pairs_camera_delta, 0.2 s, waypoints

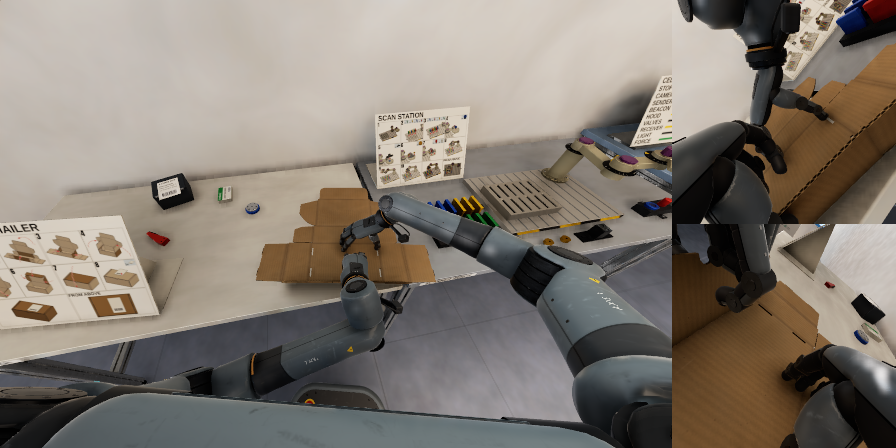R 86 79 784, -2 63 77, -100 -3 0, 96, tips 17 -10 122, 29 106 123, 6 107 124, -18 107 121. L 52 153 661, -12 46 88, -9 88 -47, 24, tips 17 -18 107, 26 -74 109, 6 -44 75, -13 -40 67. Base. Head 4 50. Camera 665, 0 -65 -76

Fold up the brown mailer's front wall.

R: position x=+3 y=+11 z=+7 rotation rx=-0.9 ry=+1.1 rz=-1.2 grip=-11 thumb thumb_x=+1 thumb_y=+2 thumb_z=+1 index index_x=+0 index_y=+0 index_z=+0 middle middle_x=+0 middle_y=-6 middle_z=+2 ring ring_x=+0 ring_y=+0 ring_z=+0 | L: position x=+6 y=-4 z=+4 rotation rx=+1.6 ry=+3.9 rz=-0.2 grip=-9 thumb thumb_x=+1 thumb_y=-4 thumb_z=+0 index index_x=-1 index_y=+10 index_z=+0 middle middle_x=+0 middle_y=+0 middle_z=+0 ring ring_x=+0 ring_y=+0 ring_z=+0 | base forward=+0 left=+0 turn_left=+0.0
